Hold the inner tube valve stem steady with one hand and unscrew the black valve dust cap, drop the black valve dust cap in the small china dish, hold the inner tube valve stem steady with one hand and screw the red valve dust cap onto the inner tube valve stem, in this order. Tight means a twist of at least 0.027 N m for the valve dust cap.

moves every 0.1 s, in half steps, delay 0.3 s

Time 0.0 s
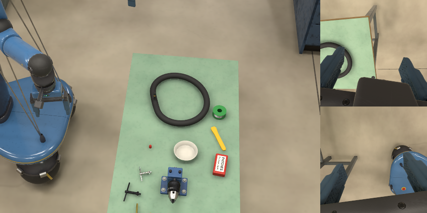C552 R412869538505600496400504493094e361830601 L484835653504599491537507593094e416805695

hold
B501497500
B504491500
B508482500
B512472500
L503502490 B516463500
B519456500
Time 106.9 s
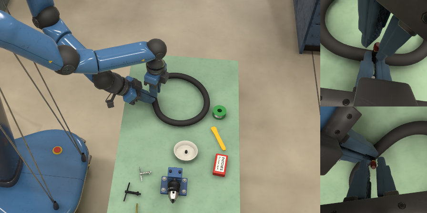C552 R502885575500600500534500594015e428812548 L500893575576564514518500402008e401830620

R500500500499394502500
R500498500500394500500
R500500500500396500500
R500500500500396500500
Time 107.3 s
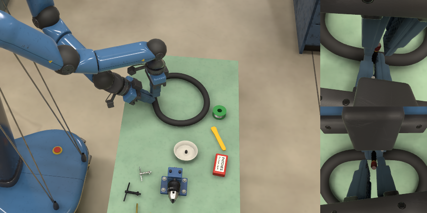C552 R502885575500600500456500590015e428812548 L500893575576564514518500402008e401830620

R500498500500394500500
R500500500500394500500
R500500500500394500500
R500500500500396500500
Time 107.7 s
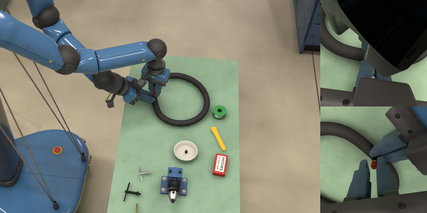C552 R502885575500600500405500531015e428812548 L500893575576564514518500402008e401830620

R499500502500396500500
R499500502500394500500
R500498500500394500500
R500500500500394500500
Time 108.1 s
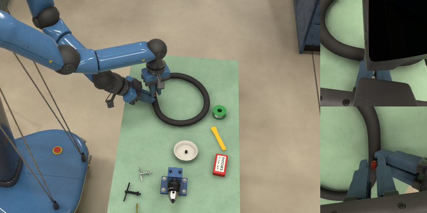C552 R502885575500600500412500453015e428812548 L500893575576564514518500402008e401830620

R500500500500402500500
R500500500500440500500
R500498500500480500500
hold
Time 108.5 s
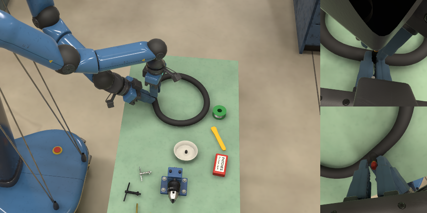C552 R502885575500600500472500404015e428812548 L500893575576564514518500402008e401830620

R498500499500500500495
hold
R500500500
R500500500500500500497
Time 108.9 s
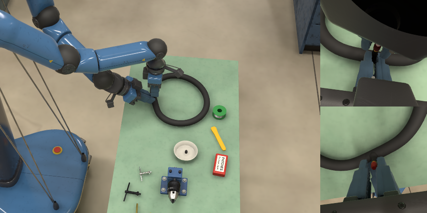C552 R502885575500600500489500401015e428811548 L500893575576564514518500402008e401830620

hold
hold
R500500500500508500500
R500500500500546500500
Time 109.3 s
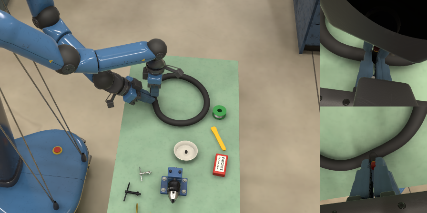C552 R502885575500600500489500401009e428812548 L500893575576564514518500402008e401830620

R500500500500588500500
R500500500500606500500
R500500500500608500500
R500500500498610499500
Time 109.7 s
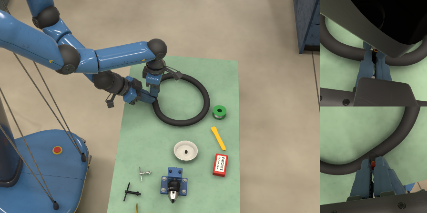C552 R502885575500600500466500406009e428812548 L500893575576564514518500402008e401830620

R500500500498610499500
R500500500501610498500
R500500500501610498500
R500500500500610500500
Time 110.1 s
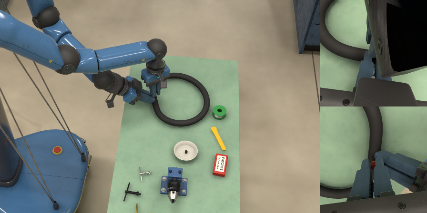C552 R502885575500600499408500462009e428812548 L500893575576564514518500402008e401830620

R502500501500608500500
R502500501500608500500
R502500501501610498500
R500500500501610498500
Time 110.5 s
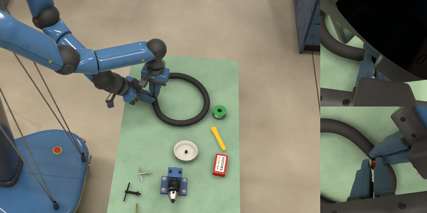C552 R502885575500600500410500543009e428812548 L500893575576564514518500402008e401830620

R500500500500610500500
R500500500500610500500
R500500500501610498500
R500500500501610498500
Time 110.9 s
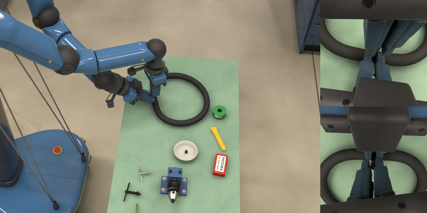C552 R502885575500600500471500596009e427812548 L500893575576564514518500402008e401830620

R500500500502608501500
R500500500502608501500
R500500500500610500500
R500500500498610499500
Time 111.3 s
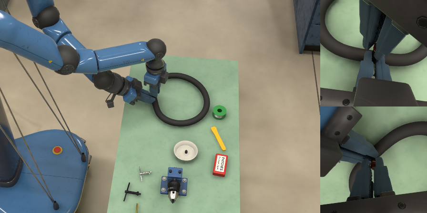C552 R502885575500600500551500586009e427812548 L500893575576564514518500402008e401830620

R500500500500610500500
R500498500501610498500
R500498500501610498500
R500500500500608500500
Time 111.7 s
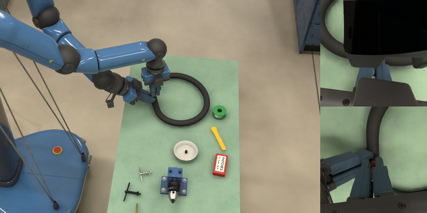C552 R502885575500600499598500520009e428812548 L500893575576564514518500402008e401830620

R500500500500602500500
R500500500500564500500
R500500500500522500500
hold
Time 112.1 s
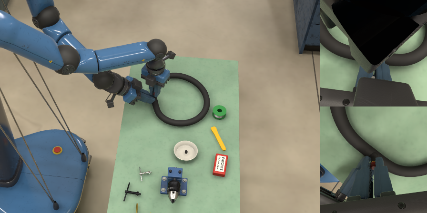C552 R502885575500600500581500442010e428812548 L500893575576564513518500402008e401830620

hold
R500500500500522500500
R500500500500540500500
R500500500500528500500
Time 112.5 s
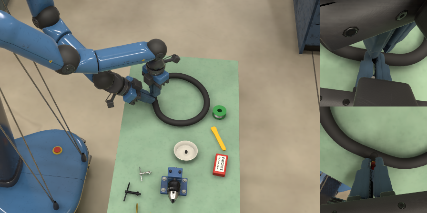C552 R502885575500600500569500428009e428812548 L500893575576564513518500402008e401830620

hold
hold
R500500500500500500509 L500500500500500500514
L500500500500500500512
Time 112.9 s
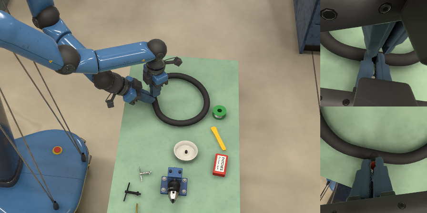C552 R502885575500600500554500416009e428812548 L500893575576564513518500402008e401830620

hold
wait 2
R500498500
R500496500500500500504 L500498500500500500504
R498488499
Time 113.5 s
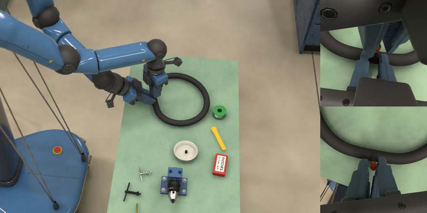C552 R502885575500600500554500416018e428812548 L500893575576564513518500402020e401830620

R498476499498500499506 L497496500500500500512
R500466500500500497500 L484486497
R503460503501498496511 L473474496500500500509
R506454502502496494500 L468460495
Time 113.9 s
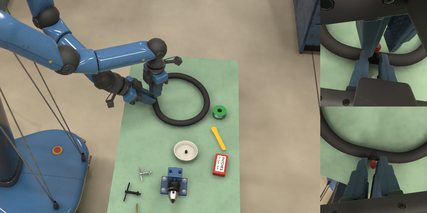C552 R502883575500600500554500416028e428812548 L500893575576564514518500402025e401830620

R506450502503494490507 L469448493500500500506
R507454501503494490500 L473438496
R507458501503494490504 L474436497500500500503
R506468499504496493500 L484460497
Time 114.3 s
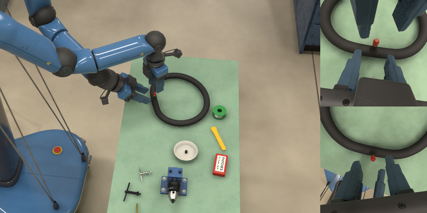C552 R503874575504600501556499417046e426814547 L494886574576564513518500402046e397831623

R504478501501496496500 L496486499
R504488501
hold
hold
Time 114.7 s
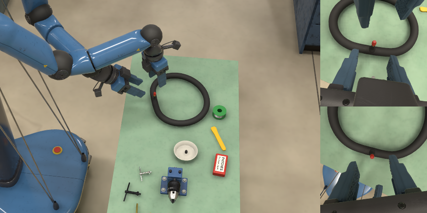C552 R504866575511599504559497419051e423816546 L489875573575564513517500402050e393832626

hold
hold
hold
hold
hold
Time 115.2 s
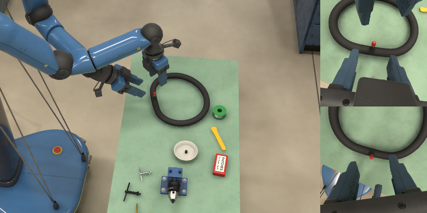C552 R504865575511599504559496420051e423816546 L490875573575564513518500402050e393832626

hold
hold
hold
hold
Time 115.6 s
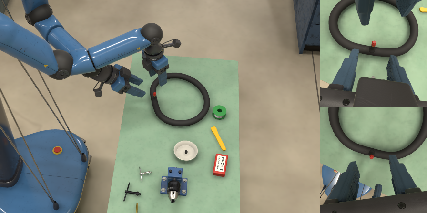C552 R504865575511599504559496420051e423816546 L490875573576564513518500402050e393832626

hold
hold
hold
hold
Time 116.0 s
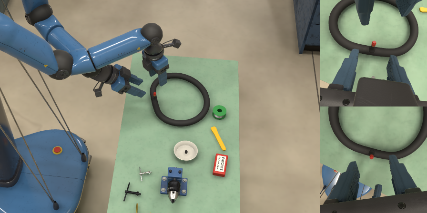C552 R504865575511599504559496420051e423816546 L490875573576564513518500402050e393832626

done
